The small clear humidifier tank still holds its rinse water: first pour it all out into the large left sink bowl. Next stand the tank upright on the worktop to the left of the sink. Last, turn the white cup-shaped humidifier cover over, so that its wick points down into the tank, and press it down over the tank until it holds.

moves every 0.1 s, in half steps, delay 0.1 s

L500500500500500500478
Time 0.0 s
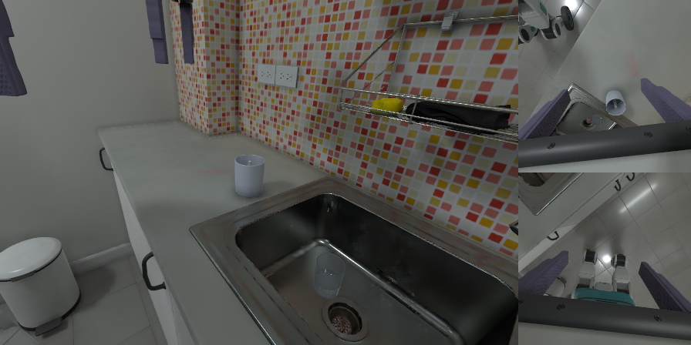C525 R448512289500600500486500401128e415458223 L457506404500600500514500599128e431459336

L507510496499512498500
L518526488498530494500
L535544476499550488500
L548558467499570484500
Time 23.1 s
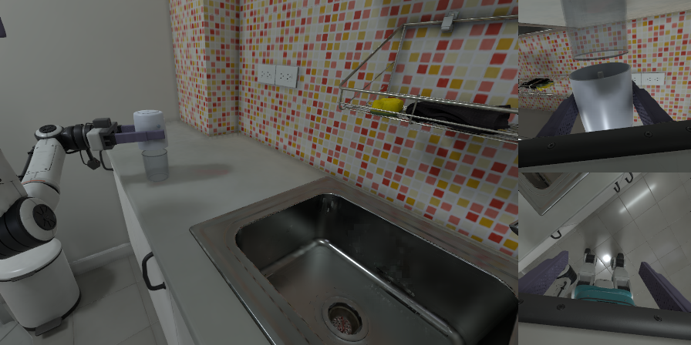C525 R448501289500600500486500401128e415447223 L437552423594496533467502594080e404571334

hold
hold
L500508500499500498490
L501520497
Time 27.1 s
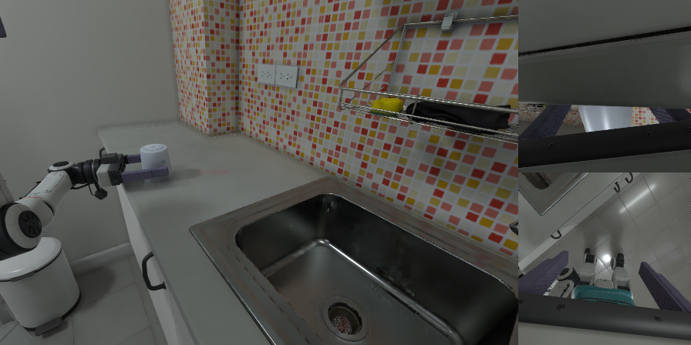C525 R448501289500600500486500401128e415447223 L436577422594496534466500594114e400572330

L469416490e504500507
L468410488e497504509
L471412489e492506513
L480430492e491506516
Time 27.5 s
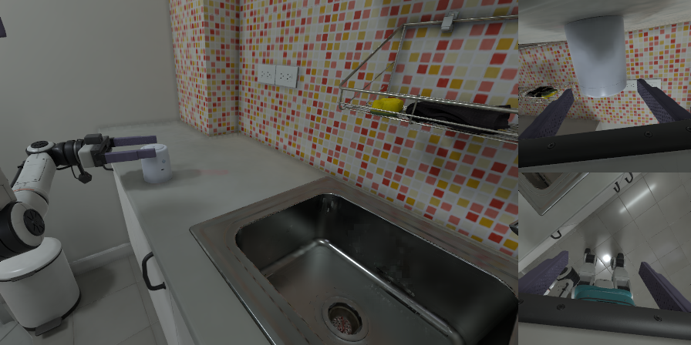C525 R448501289500600500486500401128e415447223 L429561420594497534466500594114e401572331

L487452495e493506514
L493478497
hold
L500498500
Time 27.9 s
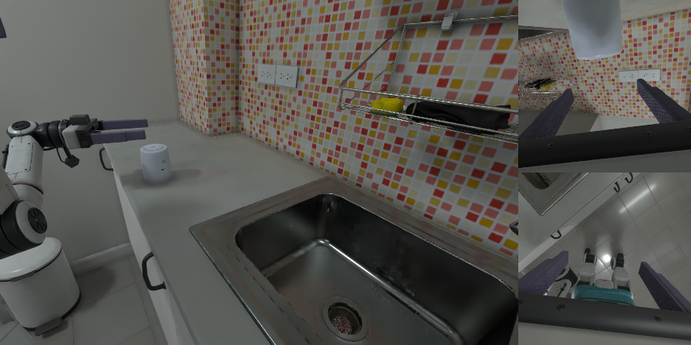C525 R448501289500600500486500401128e415448223 L426550419594497534466500594114e399573334

hold
hold
hold
hold
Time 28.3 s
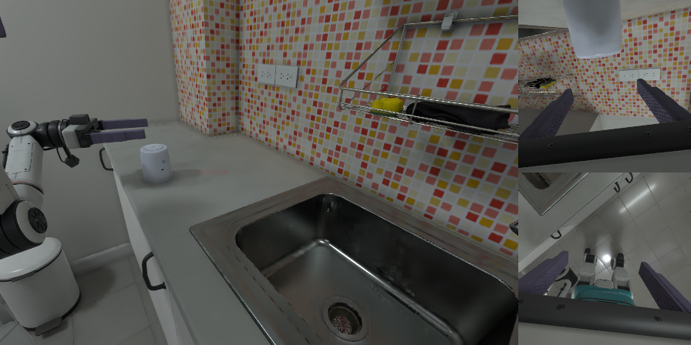C525 R448501289500600500486500401128e415447223 L426549419594496534466500594114e399573334

hold
hold
hold
hold
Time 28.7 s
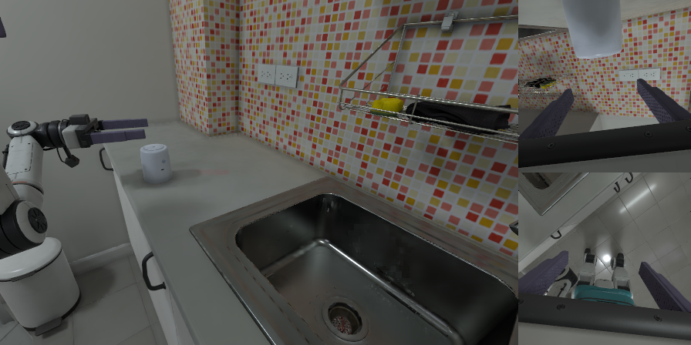C525 R448501289500600500486500401128e415447223 L426549419594496534466500594114e399573334

hold
hold
hold
hold
